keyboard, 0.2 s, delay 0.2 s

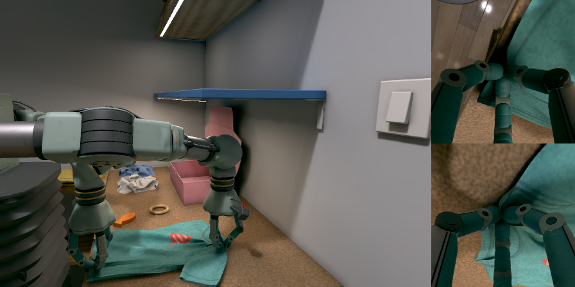R 18 372 641, 0 100 1, -100 0 -2, 3, tips 0 -11 145, 8 4 144, -9 4 144. L -269 373 552, -1 100 0, 26 1 97, 1, tips 0 9 143, 8 -4 143, -7 -4 143. Base. Camera 385, 0 17 99, 100 -1 0

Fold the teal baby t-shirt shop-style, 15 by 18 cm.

R> z8 thumb 0 3 -2 index -4 -2 -4 middle 4 -2 -4 L> d1 z9 thumb 0 -1 -1 index -1 1 -1 middle 1 1 -1
